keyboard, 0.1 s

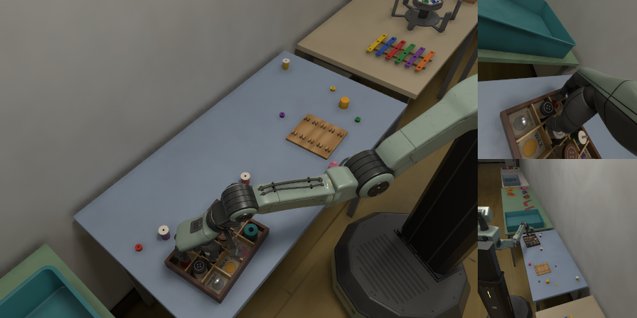R -143 943 439, 2 100 -1, -100 2 -1, 31, tips 19 21 149, 19 89 150, 8 52 83, -13 49 73. Base. Camera 1025, -3 77 64, 100 4 0

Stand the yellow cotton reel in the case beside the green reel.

> d7 r4 w18 e1 x2 middle 0 0 1 ring 0 0 1
